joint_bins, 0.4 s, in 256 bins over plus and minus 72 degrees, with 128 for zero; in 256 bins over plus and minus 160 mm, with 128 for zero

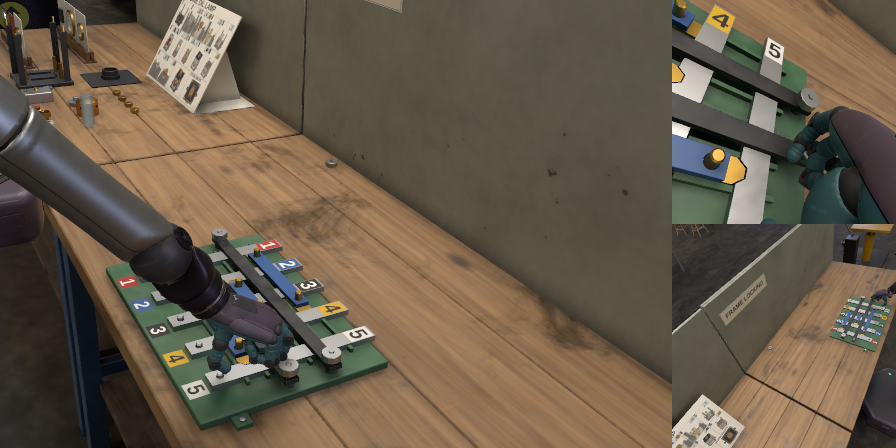R joints 99 65 45 114 37 -9 -104, 352 -332 41, 1 1 -100, 96 -26 1, 35, tips 15 10 114, 15 77 114, 6 44 74, -10 41 66, -21 39 60. Torso joints 769. Base. Camera -12 -1109 702, 48 75 -45, 86 -51 5

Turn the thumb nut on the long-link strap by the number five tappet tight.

124 125 121 119 129 138 129 105 128 128 128 128 133 129 128 128 128 128 128 128 128 128 128 128 128 128 128
